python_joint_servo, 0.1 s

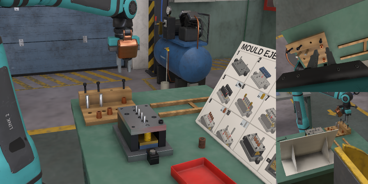R joints -41 -12 114 0 78 135, 413 303 141, 0 -1 -100, 100 -7 0, 25. Camera 171 -744 431, 26 91 -34, 96 -27 -1
arm.servo_j([-0.714, -0.216, 1.988, -0.008, 1.369, 2.354])
arm.gripper.move(0.025)

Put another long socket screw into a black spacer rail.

arm.servo_j([-0.744, -0.193, 1.985, -0.002, 1.343, 2.306])
